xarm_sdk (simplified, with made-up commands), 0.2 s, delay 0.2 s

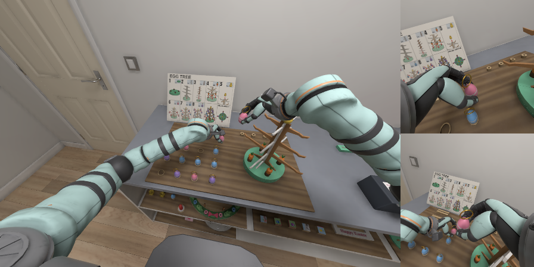R 477 -67 312, 6 58 -82, 100 -8 2, 23, tips 12 22 105, 20 57 106, 6 57 105. L 564 -6 111, 7 -51 -86, -100 -8 -3, 23, tips 13 -21 104, 20 -57 105, 6 -57 105. Base. Head 10 41. Camera 114 14 582, 70 13 -70, 17 -99 -1
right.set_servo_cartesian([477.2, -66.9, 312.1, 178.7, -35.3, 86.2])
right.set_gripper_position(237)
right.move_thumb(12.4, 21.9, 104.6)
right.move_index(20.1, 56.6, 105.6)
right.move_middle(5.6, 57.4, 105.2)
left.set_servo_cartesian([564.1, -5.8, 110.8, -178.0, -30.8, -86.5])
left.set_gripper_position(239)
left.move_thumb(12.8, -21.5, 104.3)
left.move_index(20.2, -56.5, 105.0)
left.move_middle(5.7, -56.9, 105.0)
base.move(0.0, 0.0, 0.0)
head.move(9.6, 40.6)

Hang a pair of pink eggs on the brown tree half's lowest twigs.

right.set_servo_cartesian([436.4, -163.5, 317.9, 180.7, -30.9, 90.4])
right.set_gripper_position(82)
right.move_thumb(12.7, 26.3, 103.9)
right.move_index(19.7, 54.7, 105.0)
right.move_middle(5.5, 55.1, 105.2)
left.set_servo_cartesian([601.4, -92.6, 95.1, -177.4, -30.9, -77.6])
left.set_gripper_position(83)
left.move_thumb(12.9, -25.2, 103.6)
left.move_index(20.2, -55.0, 105.4)
left.move_middle(5.6, -54.8, 104.4)
